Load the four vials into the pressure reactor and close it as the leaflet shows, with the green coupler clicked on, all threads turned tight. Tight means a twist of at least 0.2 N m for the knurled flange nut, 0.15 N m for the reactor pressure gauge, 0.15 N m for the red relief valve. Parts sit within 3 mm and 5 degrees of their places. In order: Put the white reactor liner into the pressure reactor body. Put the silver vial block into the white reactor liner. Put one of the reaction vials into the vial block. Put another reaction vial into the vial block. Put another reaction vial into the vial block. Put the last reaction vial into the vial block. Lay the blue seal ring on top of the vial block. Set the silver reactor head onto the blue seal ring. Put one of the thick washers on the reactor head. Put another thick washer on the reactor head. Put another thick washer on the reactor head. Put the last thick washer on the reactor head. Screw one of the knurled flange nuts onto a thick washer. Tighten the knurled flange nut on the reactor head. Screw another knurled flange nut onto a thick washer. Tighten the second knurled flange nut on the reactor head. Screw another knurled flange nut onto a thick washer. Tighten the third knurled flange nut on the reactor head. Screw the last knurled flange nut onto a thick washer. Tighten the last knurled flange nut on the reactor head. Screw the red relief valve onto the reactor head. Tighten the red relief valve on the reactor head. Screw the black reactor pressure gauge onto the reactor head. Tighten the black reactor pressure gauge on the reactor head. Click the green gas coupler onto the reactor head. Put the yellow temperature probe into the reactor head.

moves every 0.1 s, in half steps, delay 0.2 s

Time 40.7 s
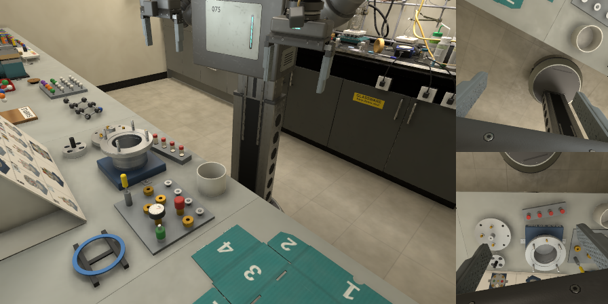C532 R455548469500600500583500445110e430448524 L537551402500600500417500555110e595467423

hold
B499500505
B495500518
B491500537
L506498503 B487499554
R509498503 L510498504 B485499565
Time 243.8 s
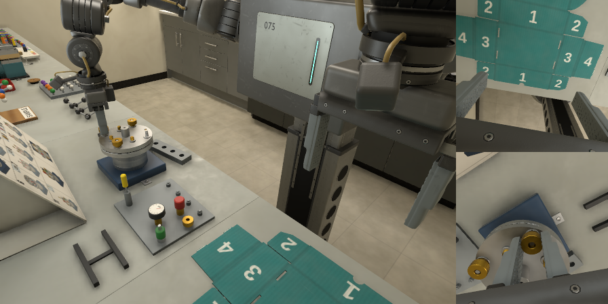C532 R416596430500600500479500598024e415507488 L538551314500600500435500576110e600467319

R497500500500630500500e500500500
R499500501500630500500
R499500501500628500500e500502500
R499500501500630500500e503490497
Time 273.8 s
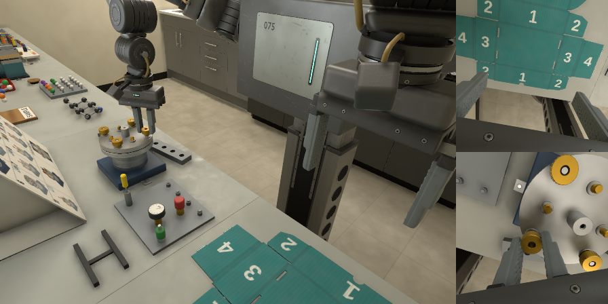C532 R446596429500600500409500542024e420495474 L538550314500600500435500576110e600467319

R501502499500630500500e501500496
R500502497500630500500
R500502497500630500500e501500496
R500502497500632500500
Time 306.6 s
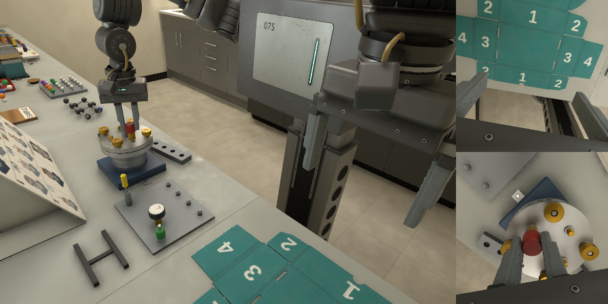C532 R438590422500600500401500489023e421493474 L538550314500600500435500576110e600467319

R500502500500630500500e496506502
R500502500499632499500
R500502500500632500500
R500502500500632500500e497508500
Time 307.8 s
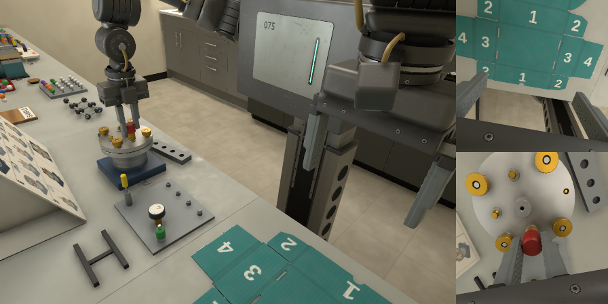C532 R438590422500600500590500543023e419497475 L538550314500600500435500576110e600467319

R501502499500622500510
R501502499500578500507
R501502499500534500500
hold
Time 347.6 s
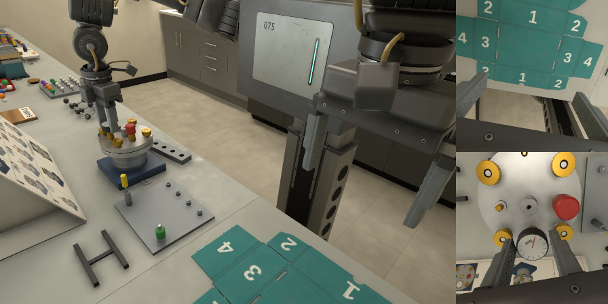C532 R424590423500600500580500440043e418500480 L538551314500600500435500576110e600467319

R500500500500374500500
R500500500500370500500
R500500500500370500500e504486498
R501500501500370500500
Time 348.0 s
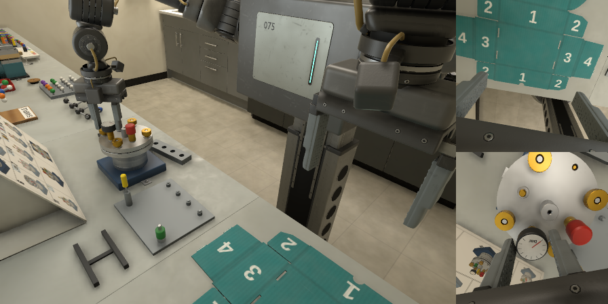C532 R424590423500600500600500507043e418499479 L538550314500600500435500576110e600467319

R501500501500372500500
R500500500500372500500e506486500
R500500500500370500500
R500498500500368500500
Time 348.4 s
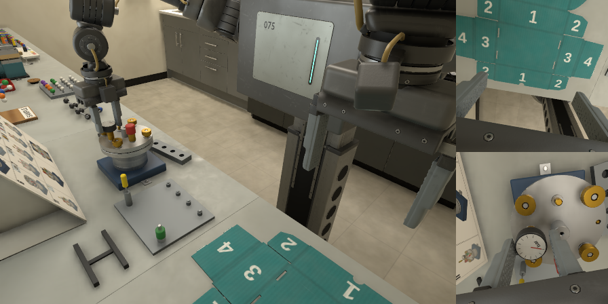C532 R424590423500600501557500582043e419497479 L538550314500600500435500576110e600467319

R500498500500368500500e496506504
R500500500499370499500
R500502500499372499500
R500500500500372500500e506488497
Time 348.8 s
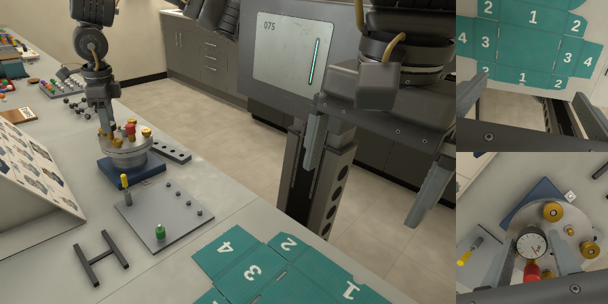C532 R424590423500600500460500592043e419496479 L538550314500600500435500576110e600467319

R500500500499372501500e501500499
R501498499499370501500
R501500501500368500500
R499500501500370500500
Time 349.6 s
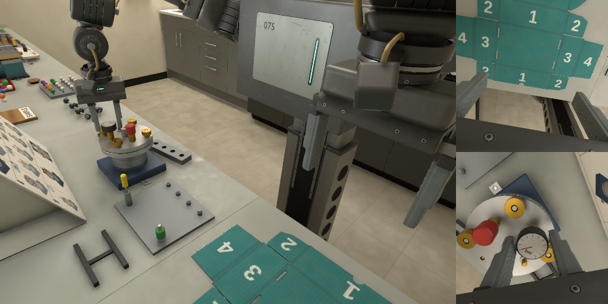C532 R424590423500600500419500442043e419496479 L538551314500600500435500576110e600467319

R500498500500444500500
hold
R500500500
hold
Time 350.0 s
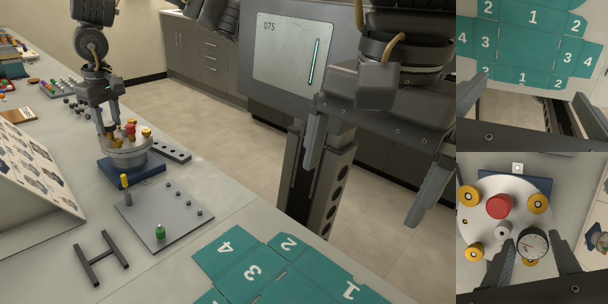C532 R424590423500600500455500411043e420495479 L538550314500600500435500576110e600467319

R500500500500500500460
R500500500500500500460
R501500501500500500461
R501500501
R501500501500510500500
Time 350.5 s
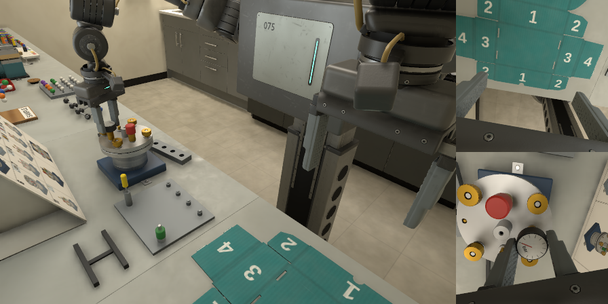C532 R424590423500600500454500411037e420495478 L538551314500600500435500576110e600467319

R501500501500550500500
R501500501500596500500
R501500501500624500500
R501500501500632500500e494512503
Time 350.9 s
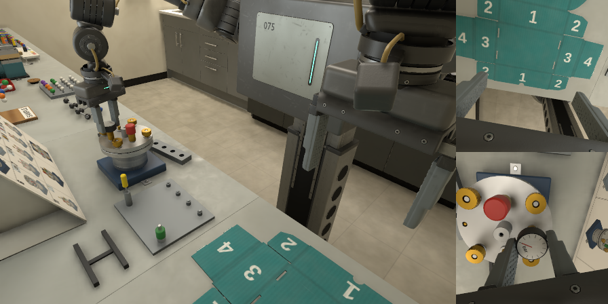C532 R424590423500600500437500422036e419496479 L538551314500600500435500576110e600467319

R501500501500630500500
R501500501500628500500
R501500501500628500500e496510504
R501500501500630500500
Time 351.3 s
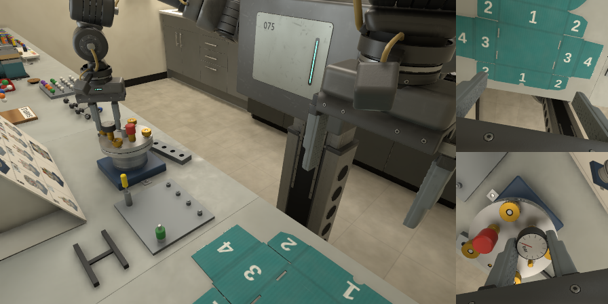C532 R424590423500600500401500490036e418498479 L538550314500600500435500576110e600467319

R501500501500632500500
R501500501500632500500e495510506
R501500501500632500500
R501500501500630500500e503490500
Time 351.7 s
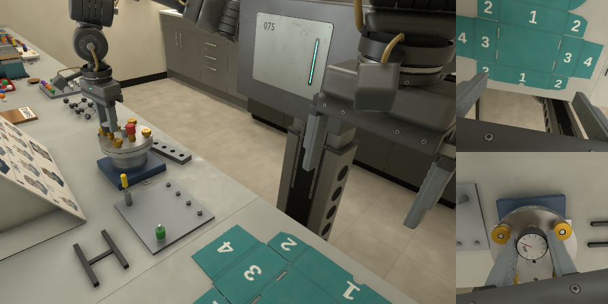C532 R424590423500600500429500571036e417501480 L538551314500600500435500576110e600467319

R501500501500628500500
R501500501500628500500e501496501
R501500501500630500500
R501500501500632500500e499502501
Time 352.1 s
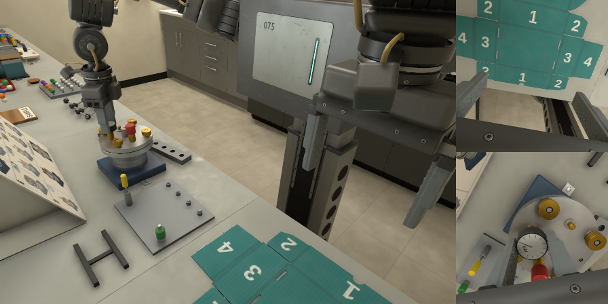C532 R424590423500600500522500598036e417501480 L538551314500600500435500576110e600467319

R501500501500630500500e503490500
R501500501500630500500
R501500501500630500500e499502501
R501500501500630500500
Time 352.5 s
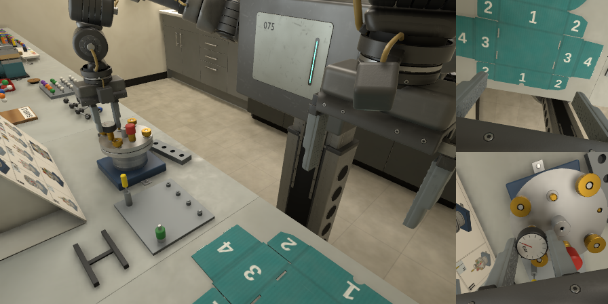C532 R424590423500600500590500544036e418500480 L538550314500600500435500576110e600467319

R500500503500614500500
R501500501500590500500
R501500501500560500500e500502500
R500500500500538500500
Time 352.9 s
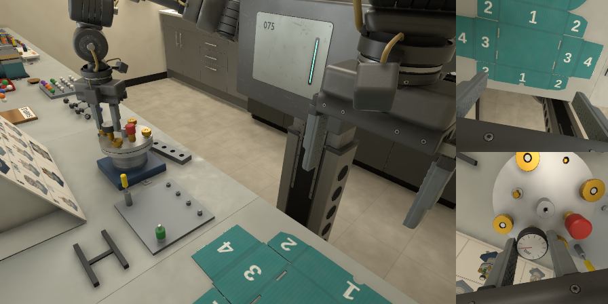C532 R424590423500600500595500468037e417502480 L538550314500600500435500576110e600467319

R500500500500520500500
hold
hold
R500500500500506500510
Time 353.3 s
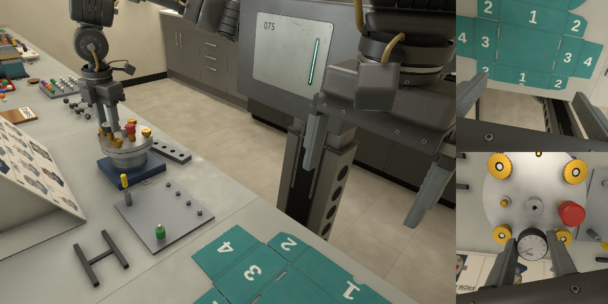C532 R424590423500600500586500449036e417502480 L538551314500600500435500576110e600467319

R500500500500506500507
hold
hold
hold
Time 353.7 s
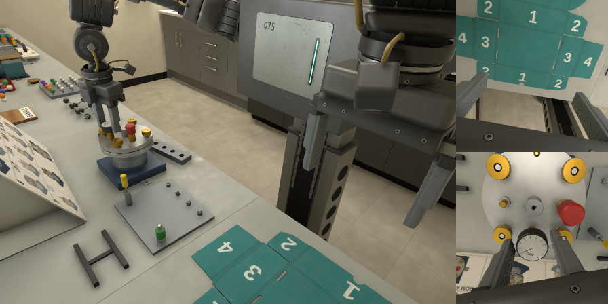C532 R424590423500600500585500447046e417502480 L538550314500600500435500576110e600467319

hold
R500484500e507478501
R501464499e514458502
R507438493500498500500e520446502
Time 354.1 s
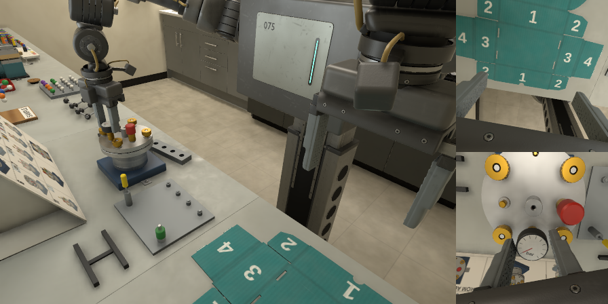C532 R424590423500600500584500446043e417501480 L538550314500600500435500576110e600467319

R515430481500494500476e521450492
R530450459500490500500e520464467
R543484436500486500500e516484436
R553520423500482500500e514504415
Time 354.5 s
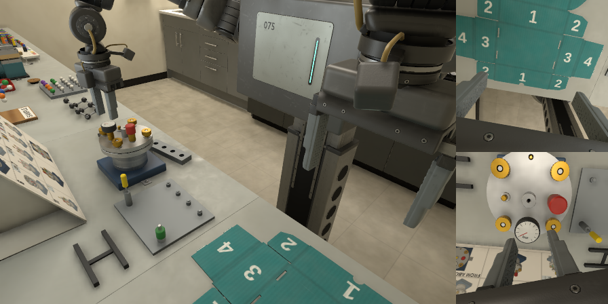C532 R425579420500600500586500448032e420493480 L538550314500600500435500576110e600467319

R557538416500480500500e514516403
R561548414500480500500e518526399
R561548414499480499500e523528399
R562550416499478499500e530530400
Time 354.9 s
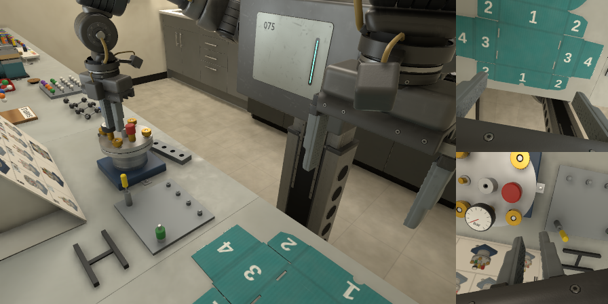C532 R436583405499600500591501459019e424492464 L538550314500600500435500576110e600467319

R559548416499480499500
R561550414500480500500
R561548414500480500500
R561546414499478501500
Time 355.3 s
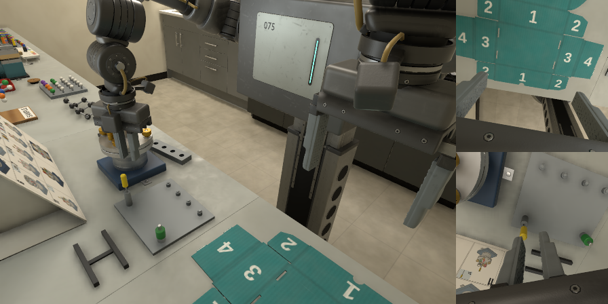C532 R448593388500600500596500473019e429498444 L538550314500600500435500576110e600467319

R559546416497480500500e558534414
R557548419497480500500
R553550426500482500500
R538544448500488500500
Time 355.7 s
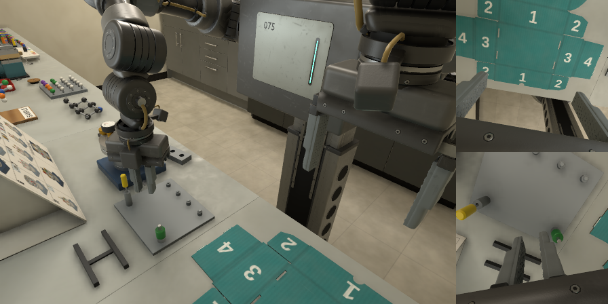C532 R460602371500600500599500487019e439506425 L538550314500600500435500576110e600467319

R522534468500492500500
R508520488
hold
hold
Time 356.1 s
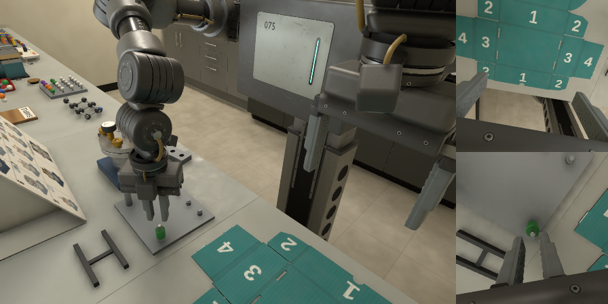C532 R467610361500600501600500495019e449513414 L538551314500600500435500576110e600467319

hold
hold
R500514500
R499526501
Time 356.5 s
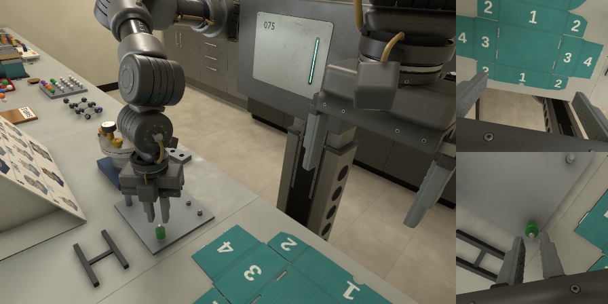C532 R467611361500600501600500495019e450514413 L538550314500600500435500576110e600467319

R499536501
R499532501
R501522501
hold
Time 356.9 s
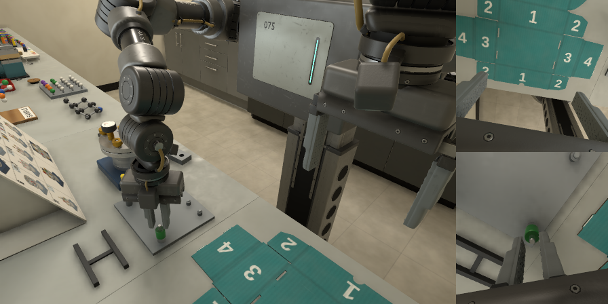C532 R467616361500600501600500495019e450517413 L538550314500600500435500576110e600467319

hold
R499500501499500501480
hold
hold
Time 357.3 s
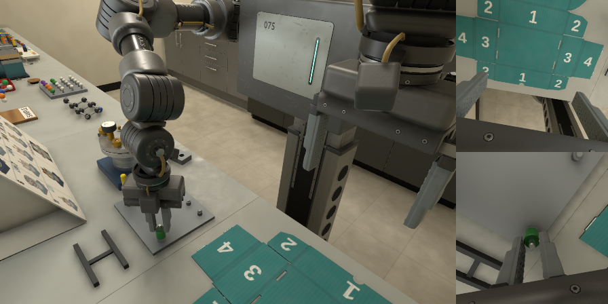C532 R467618361500600500600500495019e450519412 L538550314500600500435500576110e600467319

R500500500
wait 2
R500482500
R499462504e496468510
R488434522499498499500e483442527
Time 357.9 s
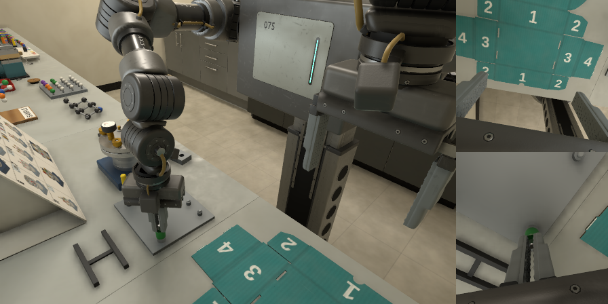C532 R467618361499600500600501495006e449519412 L538551314500600500435500576110e600467319

R476418546
R461412568501496499500
R455424581501494499500
R451434588501492499500
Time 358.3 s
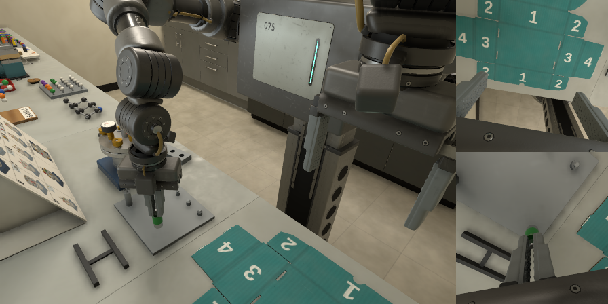C532 R464604366500600499600500496006e443506421 L538551314500600500435500576110e600467319

R448438591500492500500
R447440595501492501500e455446598
R445442597501492501500e463448602
R447444598503492500500e467454606
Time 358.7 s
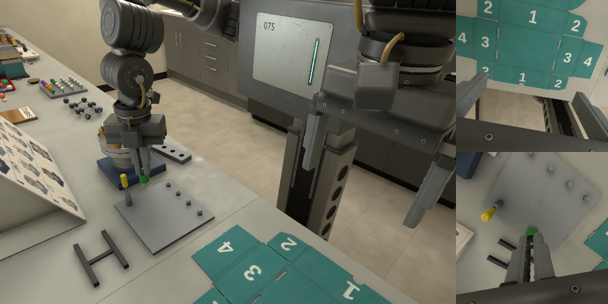C532 R455592382500600499600500501006e435498435 L538551314500600500435500576110e600467319

R445444597501492499500e471462610
R447446595501492499500e477466610
R447446595500492500500e484468611
R447450595501492501500e490474611
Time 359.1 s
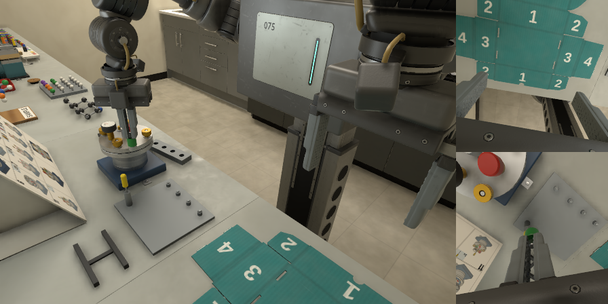C532 R445581401500600500600500506006e428489456 L538551314500600500435500576110e600467319

R444454598501492501500e494482612
R445478600503492500500e492498608
R447504595500492500500e489516597
R456546577e481536570
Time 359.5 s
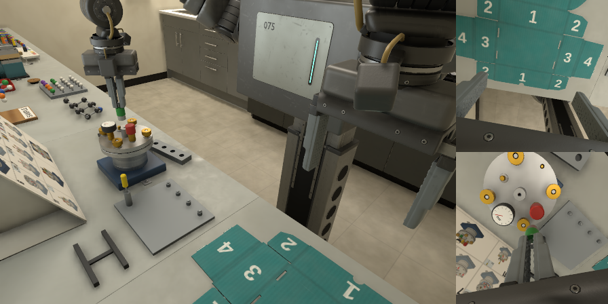C532 R434571420500600500599500512006e425484479 L538551314500600500435500576110e600467319

R468576552500496500500
R484578526
R493558510
R500528500
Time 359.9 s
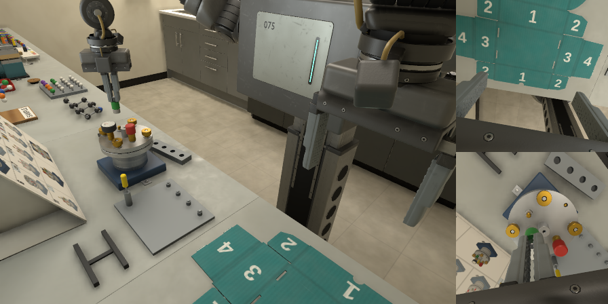C532 R425580437500600500599500517006e421493495 L538550315500600500435500576110e600467319

hold
hold
hold
hold
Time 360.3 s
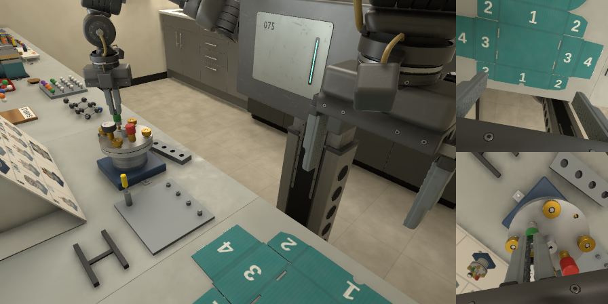C532 R424585437500600500599500517006e420495495 L538550314500600500435500576110e600467319

hold
hold
R500504500
R500510500
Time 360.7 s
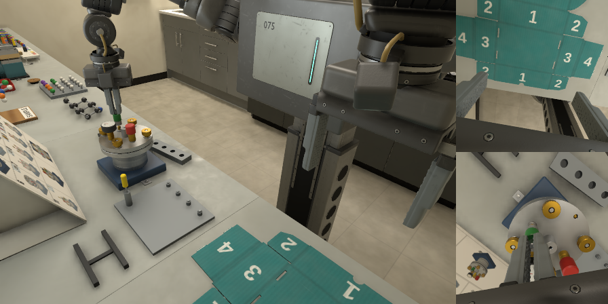C532 R424585437500600500599500517006e420495495 L538551314500600500435500576110e600467319

R500514500
R500514500
R500514500
R500512500
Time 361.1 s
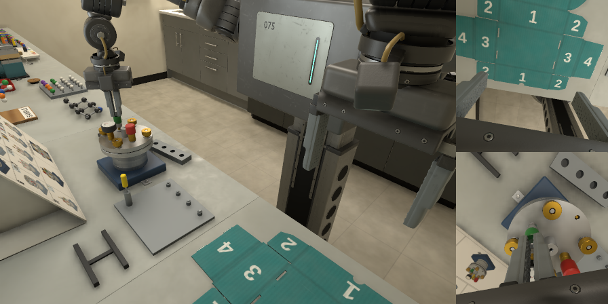C532 R424587437500600500599500517006e419496494 L538550314500600500435500576110e600467319

hold
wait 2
R500506500
R500510500
R500516500
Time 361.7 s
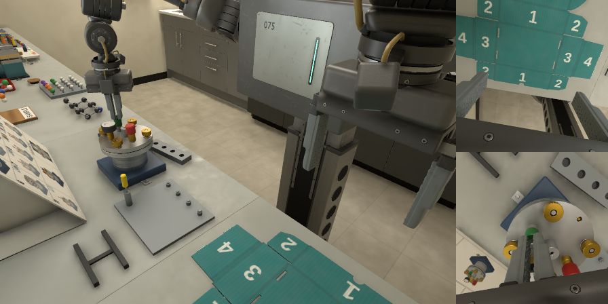C532 R424589437500600500599500517006e418497494 L538550314500600500435500576110e600467319

R500524500
R499530501
R499534501
hold
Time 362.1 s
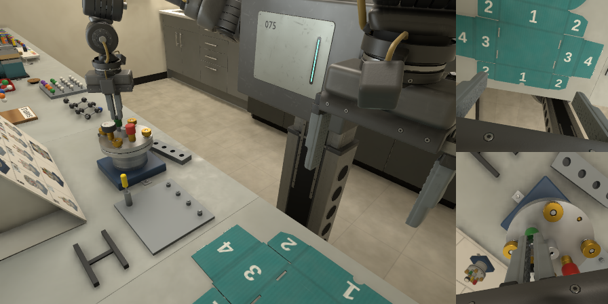C532 R424589437499600499599501517006e418498494 L538550315500600500435500576110e600467319

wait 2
R499524501
R499516501
R499506501e503494497
R499498501e504490498
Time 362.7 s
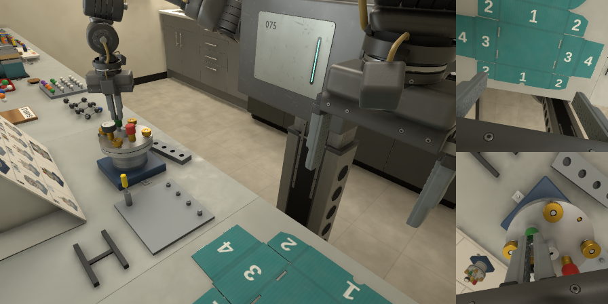C532 R424590437499600499599501517006e418498494 L538551315500600500435500576110e600467319

R499496501
hold
hold
R499496501501500501514
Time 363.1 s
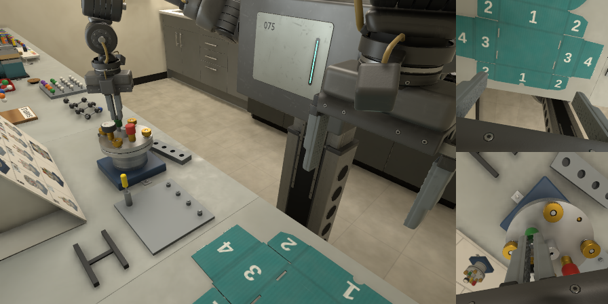C532 R424590437500600500599500517006e419497494 L538551314500600500435500576110e600467319

hold
hold
hold
hold
hold
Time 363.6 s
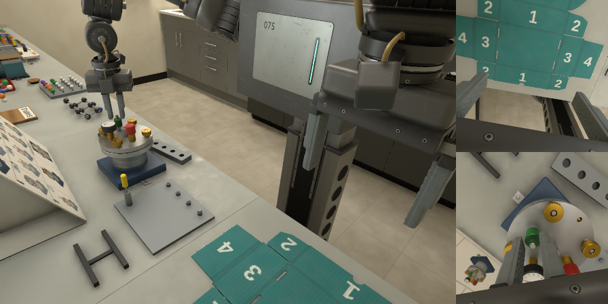C532 R424589437500600500599500517020e419496494 L538550314500600500435500576110e600467319

R503486494500498500500
R505472486500490500500
R515462457500472500500
R526464428500454500504
R535474404500440500500
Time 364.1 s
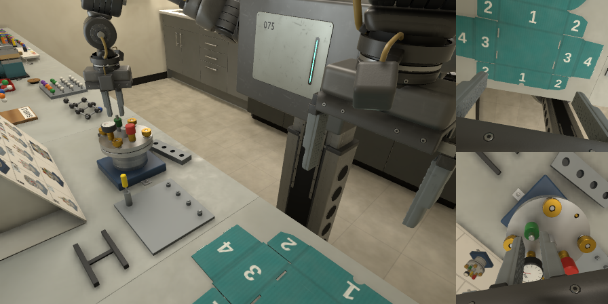C532 R425586435500600500598500521020e419495493 L538550314500600500435500576110e600467319

R537490395500434500500e519480395
R539504391500432500500e524488386
R537512393500432500500e527496389
R537522395499432499500e527508392
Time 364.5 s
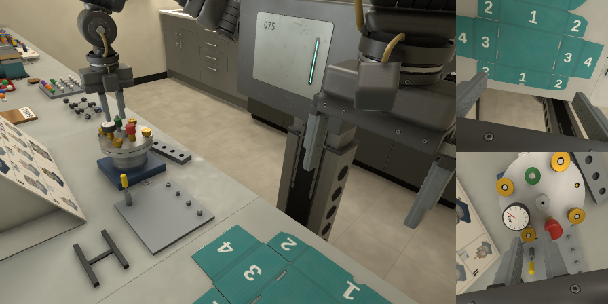C532 R431581416500600500581500559024e422490476 L538551314500600500435500576110e600467319

R536534400499434499500e529516396
R531554414500444500500
R524566430499456501500
R514562458499474501500
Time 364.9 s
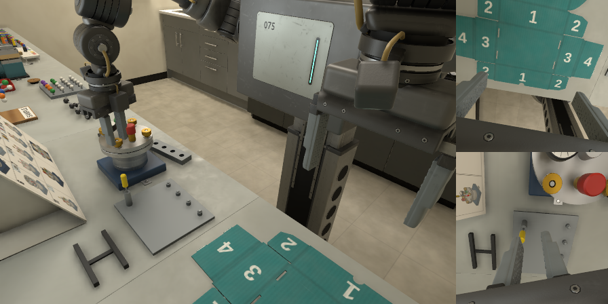C532 R439587396500600500546499589024e428490454 L538550314500600500435500576110e600467319

R505546483497488500500
R500526500
hold
R500500500
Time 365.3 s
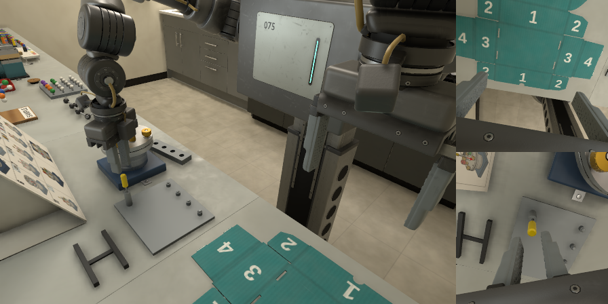C532 R441598388500600500530500595024e430499442 L538551314500600500435500576110e600467319

hold
hold
hold
hold
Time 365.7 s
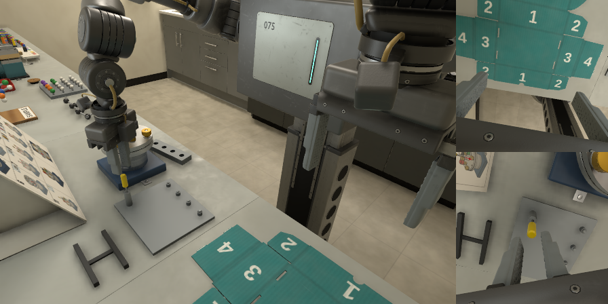C532 R441598388500600500531500595024e430499442 L538551314500600500435500576110e600467319

R497500503
hold
hold
hold
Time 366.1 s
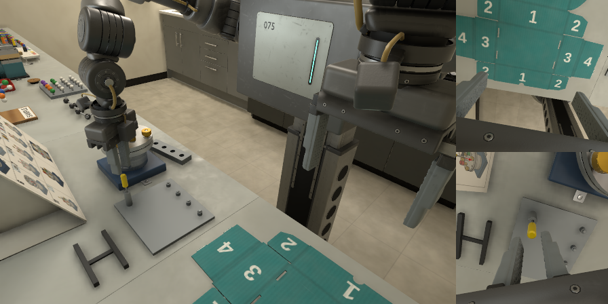C532 R441598388500600500531500595024e430499442 L538550314500600500435500576110e600467319

R500508503
R499518504
R499534504
R499540501
R499538501
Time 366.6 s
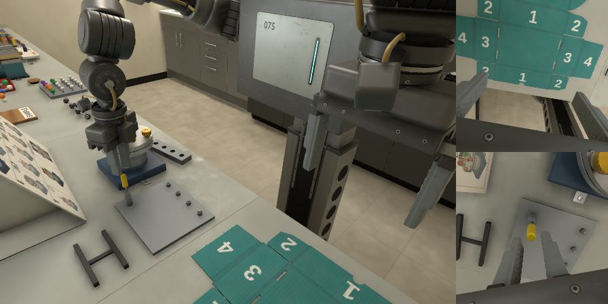C532 R441600389500600500531500595024e429500442 L538550314500600500435500576110e600467319

R500528500
R501516501
hold
hold
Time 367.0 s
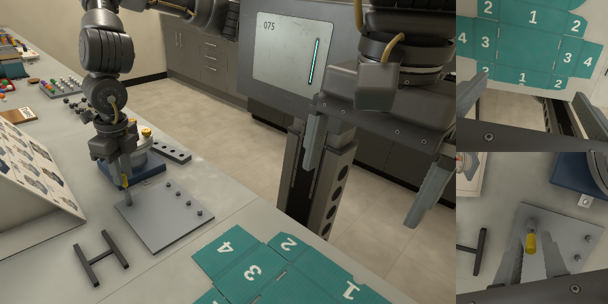C532 R441608389500600500531500595024e428506440 L538551314500600500435500576110e600467319

R500498500500500500485
hold
hold
hold
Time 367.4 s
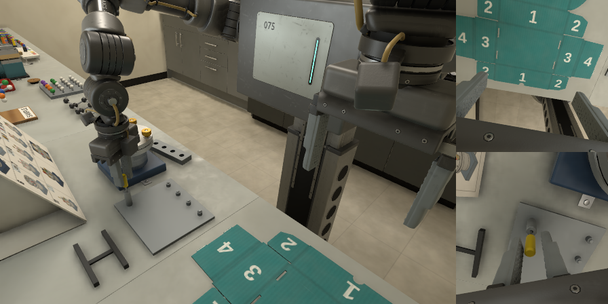C532 R441608389500600500531500595024e428506440 L538550314500600500435500576110e600467319

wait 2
R500486500
R500470500
R500450500e510458510
R501438501
